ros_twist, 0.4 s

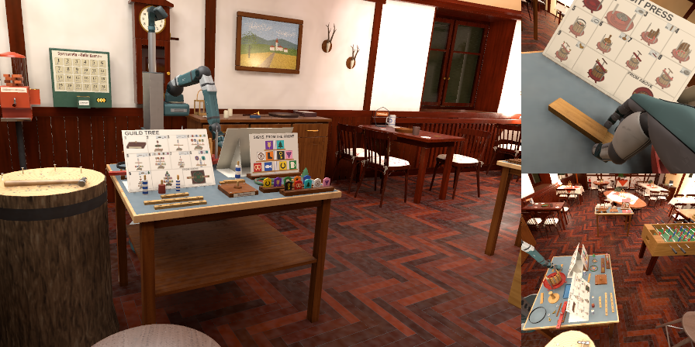R 267 -545 785, 24 0 -97, 1 -100 0, 19, tips 15 23 125, 15 70 126, 6 44 74. Base. Camera -639 -2695 1311, 45 86 -25, 89 -45 5

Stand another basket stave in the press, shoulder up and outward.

twist: {linear: {x: 0.000, y: 0.000, z: 0.000}, angular: {x: 0.00, y: 0.00, z: 0.00}}
gripper: {position: 0.000}
thumb: {thumb_x: -0.001, thumb_y: 0.018, thumb_z: 0.000}
index: {index_x: 0.000, index_y: -0.022, index_z: 0.000}
middle: {middle_x: 0.000, middle_y: 0.000, middle_z: 0.000}
cmd_vel: {linear: {x: 0.000, y: 0.000}, angular: {z: 0.000}}
